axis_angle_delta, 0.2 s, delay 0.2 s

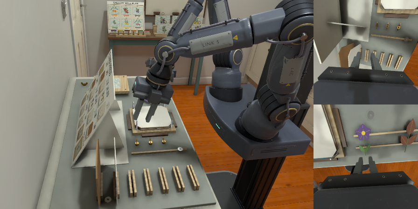R 355 -203 70, 0 0 -100, -2 -100 0, 17. L 528 201 210, 29 -1 -96, -96 2 -29, 30. Base. Camera 636 825 656, -20 -82 -53, -98 19 7

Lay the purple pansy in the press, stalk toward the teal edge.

right position: 0.0 0.0 0.0; rotation: 0.71 0.71 0.04 0.1
left position: 6.7 8.4 -0.2; rotation: 0.01 1.00 0.00 14.5
base: 0.0 0.0 0.0
